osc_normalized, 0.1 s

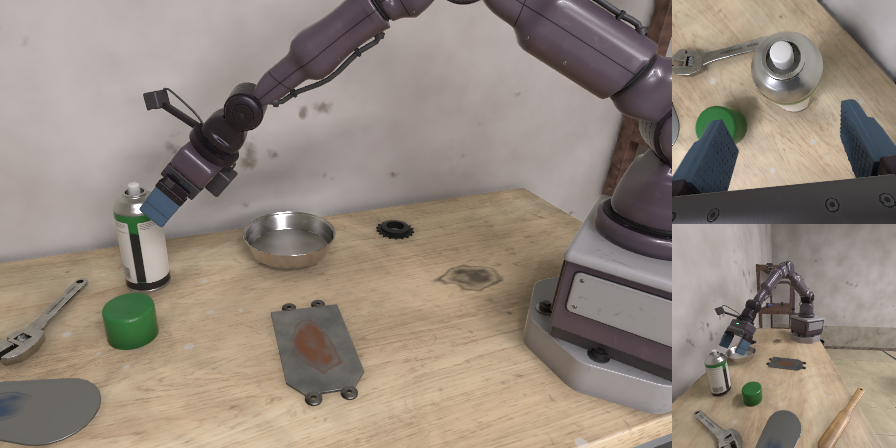R 575 258 156, 58 27 -77, 42 -91 0, 87. Camera 0 697 478, 49 -74 -46, -82 -57 3

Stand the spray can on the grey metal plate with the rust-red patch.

[0.004, -0.005, 0.004, -0.001, 0.000, -0.004, -0.86]
